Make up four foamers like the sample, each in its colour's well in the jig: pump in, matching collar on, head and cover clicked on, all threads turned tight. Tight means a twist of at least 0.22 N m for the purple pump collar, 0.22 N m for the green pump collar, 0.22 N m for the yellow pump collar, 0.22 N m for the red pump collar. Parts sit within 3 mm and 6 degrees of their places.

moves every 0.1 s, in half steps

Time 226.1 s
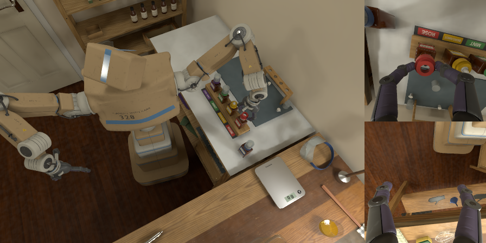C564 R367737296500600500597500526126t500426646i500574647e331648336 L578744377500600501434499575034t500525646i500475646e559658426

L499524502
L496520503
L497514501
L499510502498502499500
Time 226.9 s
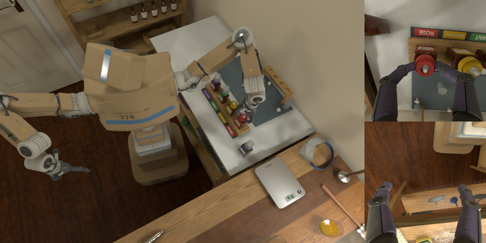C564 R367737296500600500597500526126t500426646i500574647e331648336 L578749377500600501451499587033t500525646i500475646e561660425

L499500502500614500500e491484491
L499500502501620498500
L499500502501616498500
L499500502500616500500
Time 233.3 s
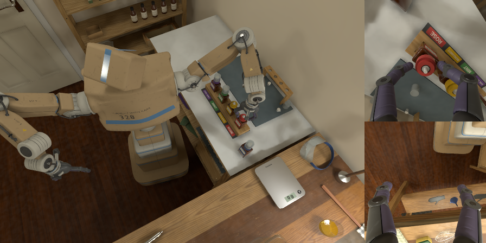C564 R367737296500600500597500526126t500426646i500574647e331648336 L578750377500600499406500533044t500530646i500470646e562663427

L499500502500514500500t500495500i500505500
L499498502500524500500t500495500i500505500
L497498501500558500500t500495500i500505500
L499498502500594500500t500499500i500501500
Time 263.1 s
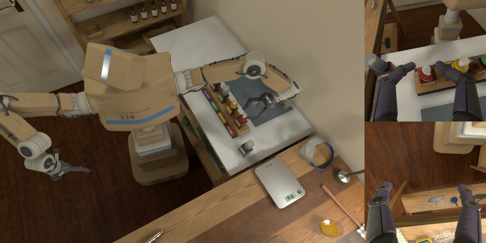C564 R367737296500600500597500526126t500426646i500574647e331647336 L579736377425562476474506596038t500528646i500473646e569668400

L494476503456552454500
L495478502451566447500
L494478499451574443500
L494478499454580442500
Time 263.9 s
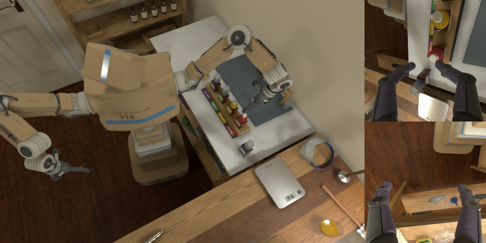C564 R367737296500600500597500526126t500426646i500574647e331647336 L578730377465593489583536543038t500528646i500473646e552647417

L493510501486594454500e494506537
L495512502491596457500e506518537
L495512502497590462500e516526529
L496514500503578468500e519526519
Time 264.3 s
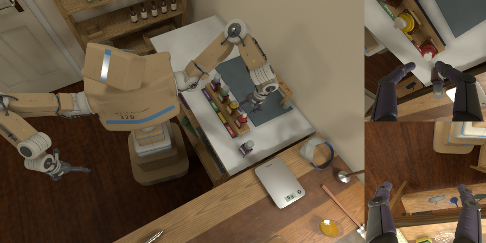C564 R367737296500600500597500526126t500426646i500574647e331647336 L578734377490599496597509478038t500528646i500473646e552650425

L497520501504552480500
L497526501503524490500
L497520501500508496500
hold
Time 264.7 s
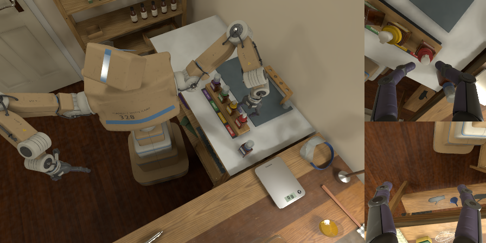C564 R367737296500600500597500526126t500426646i500574647e331648336 L578738377500600500589500454038t500528646i500473646e555654426

hold
hold
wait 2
L500498504
hold
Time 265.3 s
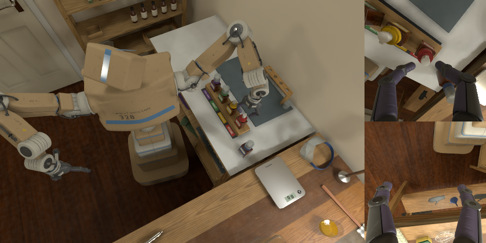C564 R367737296500600500597500526126t500426646i500574647e331648336 L578739377500600499589499455038t500528646i500473646e555654426

hold
hold
L497502501t500496500i500504500
L497510501502500501500
L496514503t500496500i500504500
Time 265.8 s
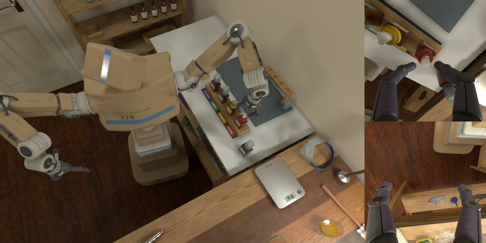C564 R367737296500600500597500526126t500426646i500574647e331648336 L578740377500600500589500455033t500525646i500475646e556654426

L497516501t500496500i500504500
L497512501t500496500i500504500
L499506502t500496500i500504500
Lt500496500i500504500
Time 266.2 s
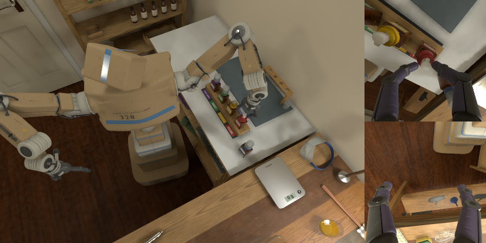C564 R367737296500600500597500526126t500426646i500574647e331648336 L578743377500600500589500455024t500520646i500480646e557656426

Lt500496500i500504500
L497498501500492500500t500496500i500504500
L497498501500482500500t500496500i500504500
L499498502500468500500t500499500i500501500
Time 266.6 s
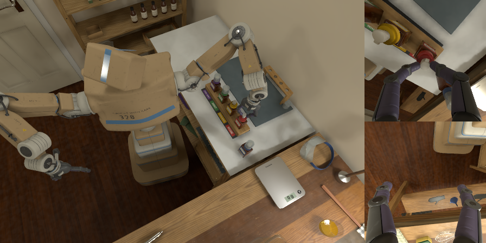C564 R367737296500600500597500526126t500426646i500574647e331648336 L578743377500600500592500460017t500517646i500483647e557656426

L498498504500456500500t500495498i500508497
L498498504500440500500t500490496i500515494
L497498501500426500500t500488495i500519492
L497498501500416500500t500488495
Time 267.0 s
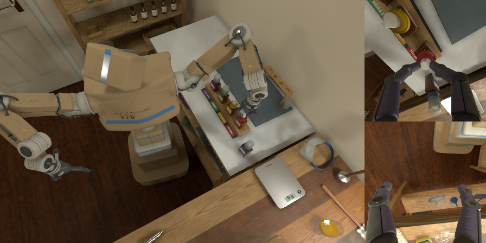C564 R367737296500600500597500526126t500426646i500574647e331648336 L578743377500600500600500500015t500516646i500484646e558657426

L499498502500406500500t500487495e499498497
L499496502501398498500e494490495
L499496502501394498500
L497498501500392500500
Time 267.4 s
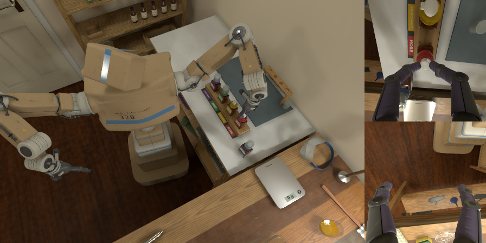C564 R367737296500600500597500526126t500426646i500574647e331648336 L578743377500600501577500564014t500515646i500485646e558657426

L499498502500388500500e504506500
L499498502500388500500e496492495
L499496502500392500500
L499496502500394500500
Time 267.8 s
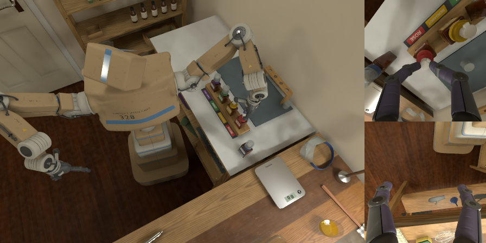C564 R367737296500600500597500526126t500426646i500574647e331648336 L578743377500600500509500600014t500515646i500485646e558657426

L499498502500400500500
L499498502500408500500e501498498
L499498502500420500500e491484495
L496498503501430498500
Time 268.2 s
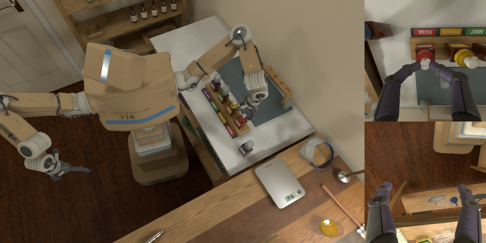C564 R367737296500600500597500526126t500426646i500574647e331647336 L578743377499600500447500585014t500515646i500485646e558657426

L496498503501442498500t500491497i500512496
L499496502498460499500t500495498i500508498
L499498502498474499500
L499498502500488500500
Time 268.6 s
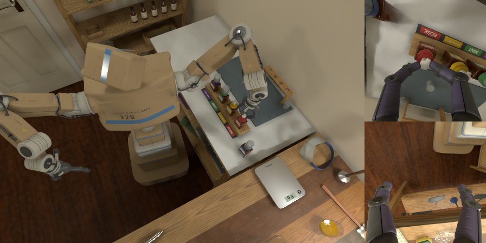C564 R367737296500600500597500526126t500426646i500574647e331647336 L578743377500600500423500564015t500516646i500484646e558658427

hold
Lt500493498i500509497
Lt500492497i500511496
L498498504500496500500t500490496i500514494
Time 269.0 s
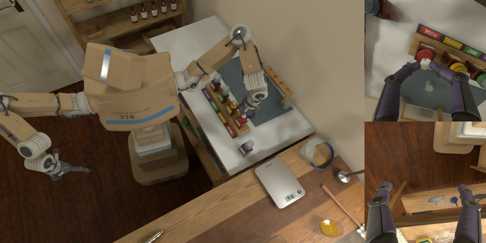C564 R367737296500600500597500526126t500426646i500574647e331647336 L578743377500600500422500562015t500516646i500484646e559657426

L498498504500486500500t500489495i500516493
L499498502500474500500t500488495i500517493
L499498502500466500500t500487495i500518493
L499498502500468500500
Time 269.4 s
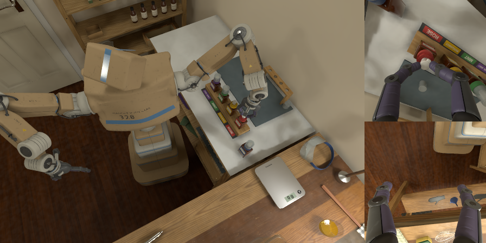C564 R367737296500600500597500526126t500426646i500574647e331647336 L578743377500600500412499547014t500515646i500485646e559658426

L499498502500480500500
L499498502500492500500
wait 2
L499496502t500494498i500509497
L499494502t500499500i500501500
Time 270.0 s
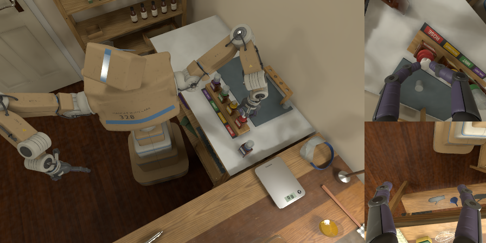C564 R367737296500600500597500526126t500426646i500574647e331647336 L578743377500600500409499541014t500516646i500484646e559658426

L499494502t500502500i500498500
L499490502t500504500i500496500
L502480505t500511500i500490500
L505472512t500521500i500480500
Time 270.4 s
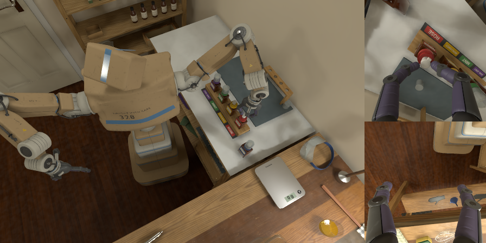C564 R367737296500600500597500526126t500426646i500574647e331647336 L578741378500600501409499541024t500521646i500480647e558657426

L521490534498502499500t500517500
L537516558500504500500
L553540580500506500500e497518532
L561554591500508500500
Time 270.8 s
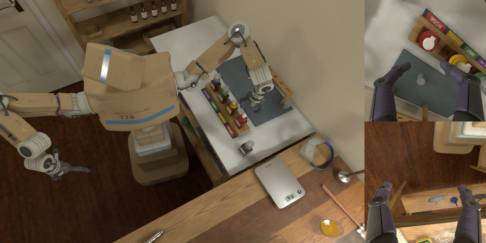C564 R367737296500600500597500526126t500426646i500574647e331648336 L586744388499600500410499544058t500538646i500463647e557659432

L563560594501510498500
L563566594501510498500
L563568592501510498500
L556564583501510498500
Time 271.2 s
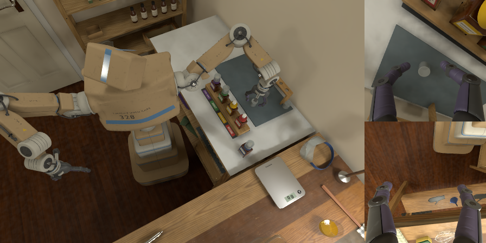C564 R367737296500600500597500526126t500426646i500574647e331648336 L599758407499600499413499550059t500538646i500462647e559666437

L540556562
L523544537
L510524516
hold
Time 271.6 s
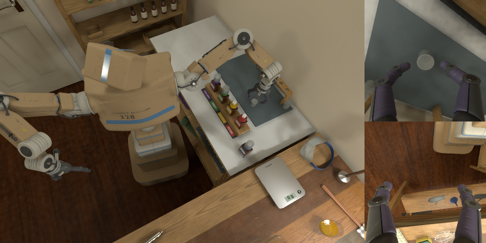C564 R367737296500600500597500526126t500426646i500574647e331648336 L606767416499600500415499552059t500538646i500462647e562671437

hold
hold
hold
hold
L496508503501500498500t500495500i500505500
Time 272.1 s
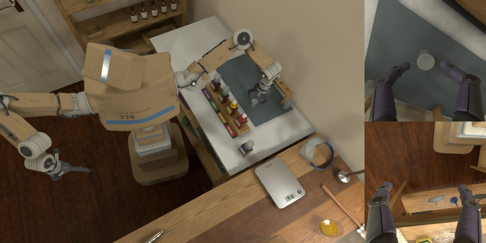C564 R367737296500600500597500526126t500426646i500574647e331648336 L606767416499600500415500552059t500538646i500462647e562671437

L496518503
L497520501t500495500i500505500
L499516502t500495500i500505500
L499508502t500495500i500505500
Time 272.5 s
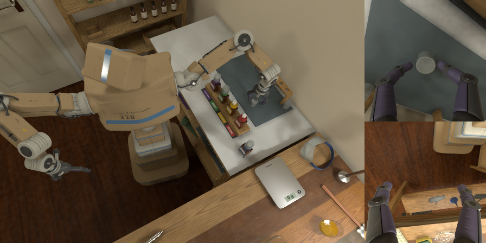C564 R367737296500600500597500526126t500426646i500574647e331648336 L606772416500600501415500552048t500532646i500468647e563673437

Lt500494500i500505500
Lt500494500i500505500
Lt500494500i500505500
Lt500494500i500505500
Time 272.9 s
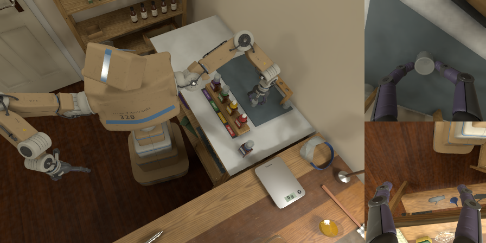C564 R367737296500600500597500526126t500426646i500574647e331648336 L606772416500600501415500552036t500525646i500472647e563673437

L497494501t500497499i500505499
L497474501t500492497i500513496
L495450502t500488495i500521493
L488418498498502499500t500487495
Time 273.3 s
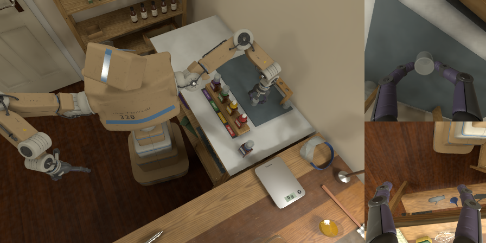C564 R367737296500600500597500526126t500426646i500574647e331648336 L606768416500600501415500552033t500524646i500474646e561671438

L479396493t500487496i500521494
L464388486
L450390478
L434402470500502500500e445442501
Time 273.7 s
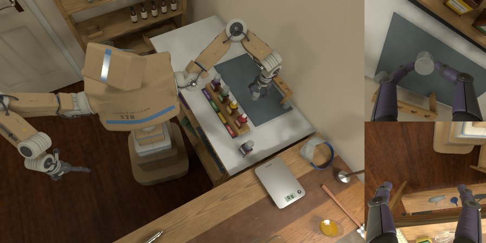C564 R367737296500600500597500526126t500426646i500574647e331648336 L599746413501600500415501553033t500524646i500474646e552659439

L421414465e442446503
L410432462501502503500e447462511
L402448458e463488523
L399468456498502504500e474504527
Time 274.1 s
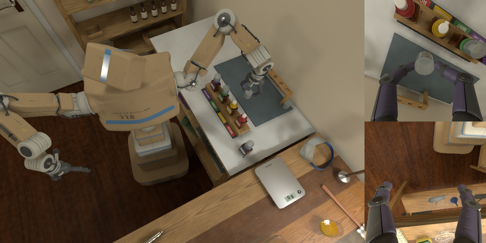C564 R367737296500600500597500525126t500426646i500574647e331648336 L582732405501600501416501554033t500524646i500474646e541651442

L404488459
L432508471499502502500
L459520483
L483516493
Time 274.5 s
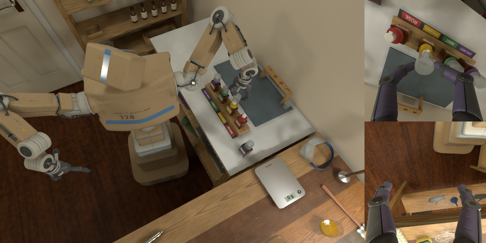C564 R366737296500600500597500526126t500426646i500574647e331648336 L567732399502600501417501555033t500524646i500474646e539653446

hold
hold
L499498502499500502500
hold
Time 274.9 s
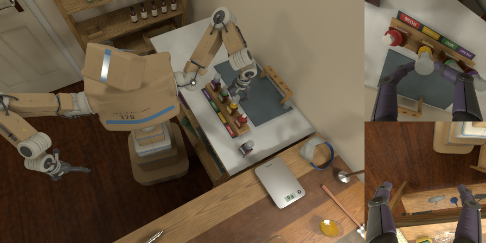C564 R367737296500600500597500526126t500426646i500574647e331648336 L567733398501600500417500555033t500524646i500474646e540653446

hold
L499504502
L498510504498500499500
L500520504
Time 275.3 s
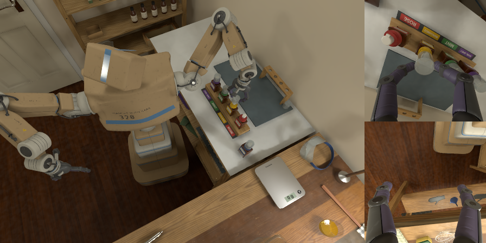C564 R367737296500600500597500526126t500426646i500574647e331648336 L567734398500600500416500555033t500524646i500474646e540654446

L499526502
L499526502
L499522502
L499516502
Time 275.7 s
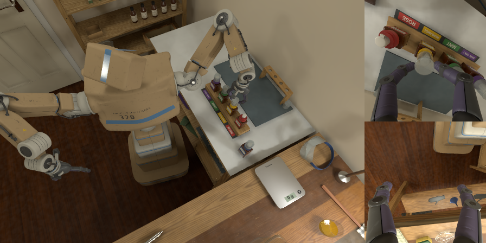C564 R367737296500600500597500526126t500426646i500574647e331648336 L567740399500600500417501555033t500524646i500474646e543657447

L499510502
hold
hold
Lt500490497i500515495
L500496500t500497499i500505499
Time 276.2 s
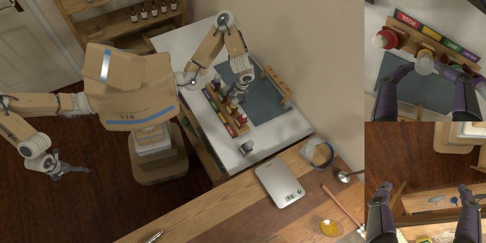C564 R367737296500600500597500526126t500426646i500574647e331648336 L567741398501600500416501555033t500524646i500474646e544658447

L500488500t500501500i500499500
L499480502t500503500i500497500
L502472501t500505500i500495500
L506470497t500508500i500494500
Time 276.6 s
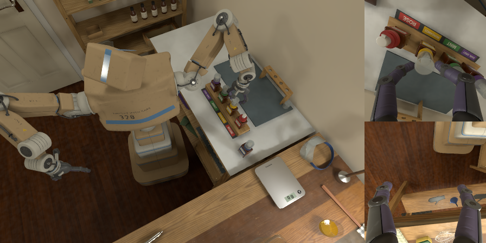C564 R367737296500600500597500526126t500426646i500574647e331648336 L567738398501600499417501555040t500527646i500471647e542656447

L521478486t500506500i500497500
L534490477t500503500
L531500480
L519506490
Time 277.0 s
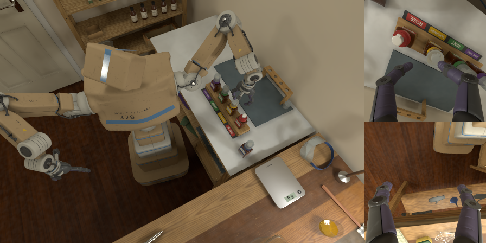C564 R367737296500600500597500526126t500426646i500574647e331648336 L573736394500600500416500555049t500533646i500468647e546654442

L508510497t500499500
L503516499
L502522501t500496500
L501526503t500495501
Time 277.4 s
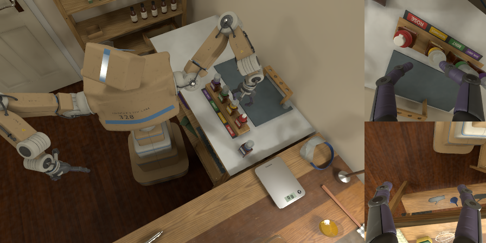C564 R366738296500600500597500526126t500426646i500574647e331648336 L573736394499600501416499555051t500536645i500468647e547655440

L501530503
L503534504t500495501
Lt500494502
hold
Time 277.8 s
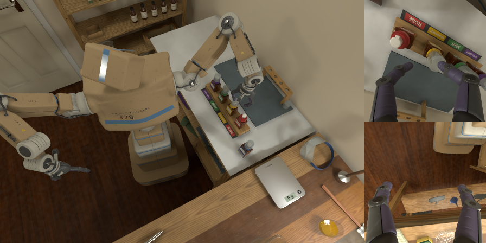C564 R366738296500600500597500525126t500426646i500574647e332648336 L572738394497600502416497555048t500533645i500468647e549655439

L503500504500500500500t500498502i500499500
R501498503 L503502504
hold
hold
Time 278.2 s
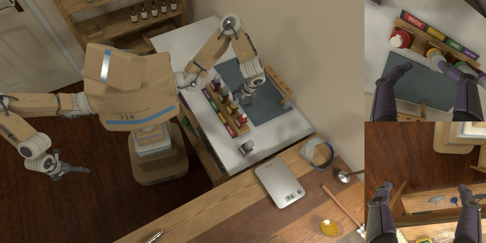C564 R367738296500600500597500526126t500426646i500574647e331648336 L573738394495600503416495555049t500533647i500467647e549655438

Lt500498500
L500502504
L501500503t500499499
L501500503497500496500t500501499i500497500
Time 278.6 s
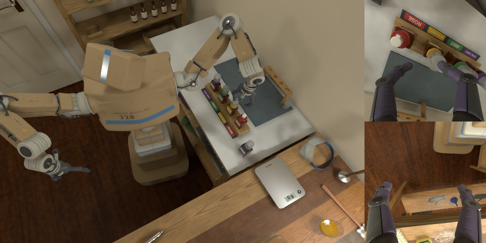C564 R366738296500600500597500526126t500426646i500574647e331648336 L573738394496600502416496555049t500533647i500467647e549655439

L504498502495500493500t500505499i500495500
L506494501492500489500t500505500i500496500
L508482502494500490500t500504500
L508470506498502495500t500503500
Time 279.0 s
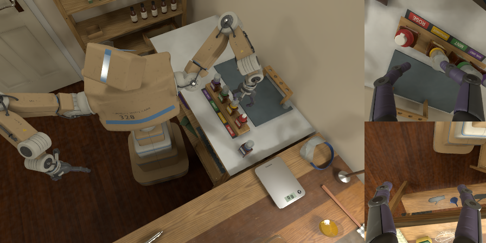C564 R367738296500600500597500526126t500426646i500574647e331648336 L574736394501600499416502555058t500538646i500463647e547655442

L525474517503516499500t500501500
L544488528506534501500t500499500
L556500532509558500500
L556506532512580502500
